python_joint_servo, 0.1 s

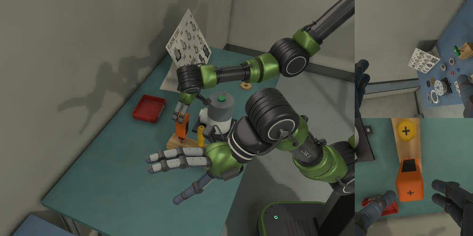R joints -16 38 56 -37 -108 -52, 682 -127 1057, 21 -4 -98, 41 91 5, 53, tips 0 -36 145, 12 35 147, -12 35 147. L joints 15 30 111 0 -109 0, 717 392 1362, 92 25 -32, -30 -8 -95, 126, tips 0 75 145, 12 -74 147, -12 -74 147. Torso joints 827. Base. Camera 698 749 1888, 0 -72 -70, -100 -1 0
right.servo_j([-0.282, 0.659, 0.974, -0.642, -1.891, -0.912])
right.gripper.move(0.053)
right.move_thumb(0.000, -0.036, 0.145)
right.move_index(0.012, 0.035, 0.147)
right.move_middle(-0.012, 0.035, 0.147)
left.servo_j([0.263, 0.516, 1.935, 0.002, -1.897, 0.001])
left.gripper.move(0.126)
left.move_thumb(0.000, 0.075, 0.145)
left.move_index(0.012, -0.074, 0.147)
left.move_middle(-0.012, -0.074, 0.147)
torso.move(0.827)
base.move(0.000, 0.000, 0.000)

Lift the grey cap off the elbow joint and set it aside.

right.servo_j([-0.283, 0.661, 1.002, -0.649, -1.917, -0.931])
left.servo_j([0.263, 0.517, 1.934, 0.002, -1.896, 0.001])
